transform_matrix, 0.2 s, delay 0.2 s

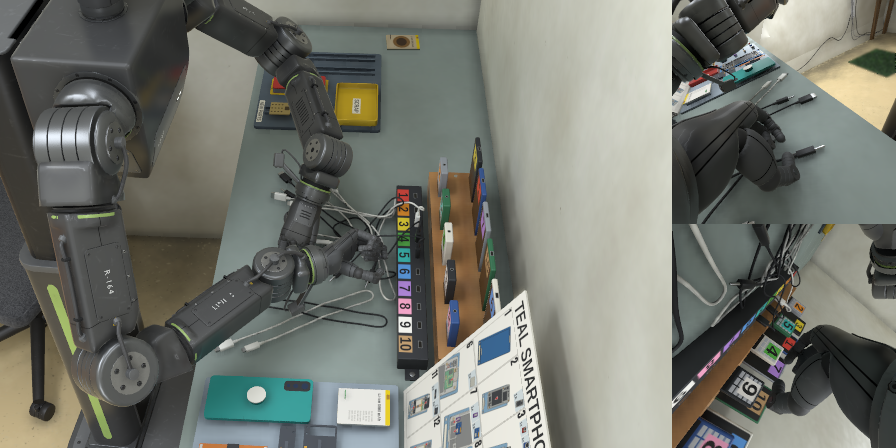R 487 -83 105, 98 -12 -14, 12 99 0, 13, tips 14 21 91, 14 58 91, 5 37 63, -9 34 55, -18 32 50. L 285 4 22, -39 0 -92, 0 100 -1, 7, tips 14 -25 90, 15 -54 91, 5 -36 61, -8 -34 55, -18 -33 50. Base. Camera 492 -991 1109, -7 70 -71, 99 11 0
right matrix: -0.137 0.117 0.984 0.487 0.014 0.993 -0.116 -0.083 -0.990 -0.002 -0.138 0.105; gripper: 0.013; thumb: 0.014 0.021 0.091; index: 0.014 0.058 0.091; middle: 0.005 0.037 0.063; ring: -0.009 0.034 0.055; little: -0.018 0.032 0.050
left matrix: -0.922 0.004 -0.388 0.285 0.006 1.000 -0.004 0.004 0.388 -0.006 -0.922 0.022; gripper: 0.007; thumb: 0.014 -0.025 0.090; index: 0.015 -0.054 0.091; middle: 0.005 -0.036 0.061; ring: -0.008 -0.034 0.055; little: -0.018 -0.033 0.050
base: 0.000 0.000 0.000

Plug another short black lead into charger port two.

right matrix: -0.137 0.117 0.984 0.487 0.014 0.993 -0.116 -0.083 -0.990 -0.003 -0.138 0.105; thumb: 0.014 0.021 0.090; middle: 0.005 0.036 0.063; ring: -0.009 0.034 0.056; little: -0.017 0.032 0.050
left matrix: -0.919 0.131 -0.371 0.270 0.124 0.991 0.044 0.005 0.374 -0.005 -0.927 0.004; thumb: 0.014 -0.026 0.090; index: 0.015 -0.054 0.092; middle: 0.005 -0.037 0.062
